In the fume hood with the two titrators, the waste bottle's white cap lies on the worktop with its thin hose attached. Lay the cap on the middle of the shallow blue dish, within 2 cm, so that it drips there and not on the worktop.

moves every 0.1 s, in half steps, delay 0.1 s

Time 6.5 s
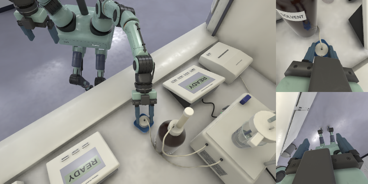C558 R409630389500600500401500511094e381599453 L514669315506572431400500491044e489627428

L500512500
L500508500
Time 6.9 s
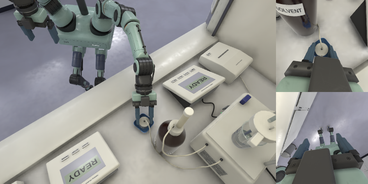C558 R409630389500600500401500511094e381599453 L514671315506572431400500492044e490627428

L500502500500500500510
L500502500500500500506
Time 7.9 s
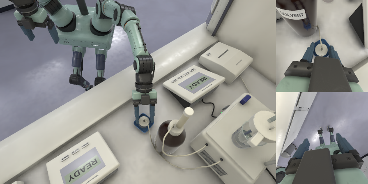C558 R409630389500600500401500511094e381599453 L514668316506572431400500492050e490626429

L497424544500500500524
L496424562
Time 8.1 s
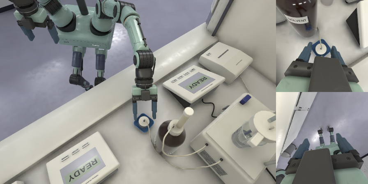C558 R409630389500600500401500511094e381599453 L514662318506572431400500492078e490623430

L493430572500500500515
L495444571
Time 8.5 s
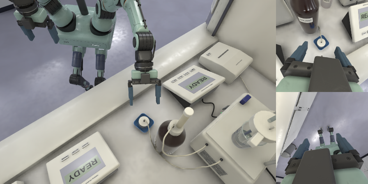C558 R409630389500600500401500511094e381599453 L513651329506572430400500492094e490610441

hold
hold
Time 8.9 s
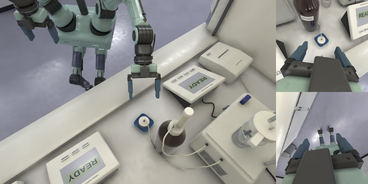C558 R409630389500600500401500511094e381599453 L513649333506572431400500492094e490605446

hold
hold
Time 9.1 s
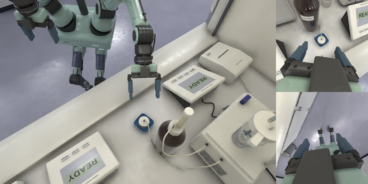C558 R409630389500600500401500511094e381599453 L513649333506572431400500492094e490605446

hold
hold
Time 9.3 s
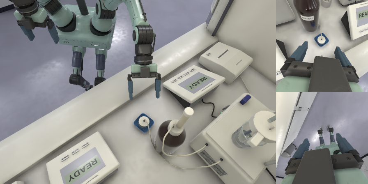C558 R409630389500600500401500511094e381599453 L513649333506572431400500492094e490605446

hold
hold
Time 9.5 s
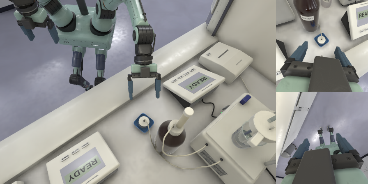C558 R409630389500600500401500511094e381599453 L513649333506572431400500492094e490605446

done
